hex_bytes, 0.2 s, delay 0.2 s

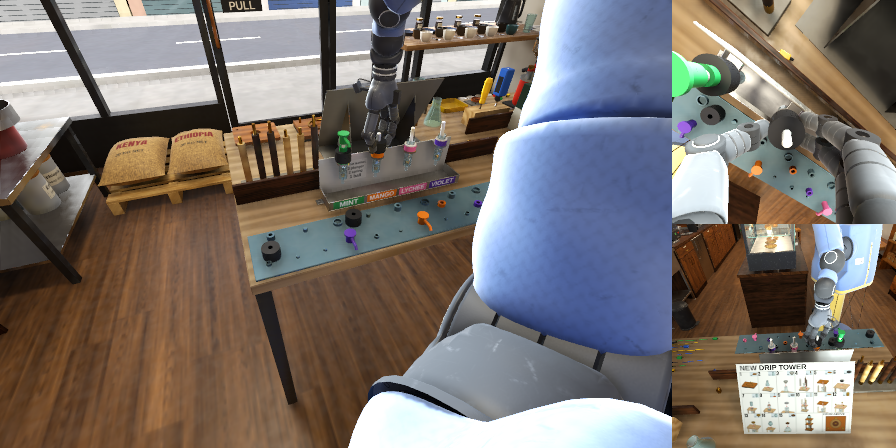R 121 401 811, 1 100 3, 58 -3 81, 36, tips 0 -29 176, 15 29 178, -15 30 177. Base. Camera 1374, 0 66 75, 100 0 0

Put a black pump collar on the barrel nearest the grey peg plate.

80280280F800800800DBD800800800800800800800800800800800800
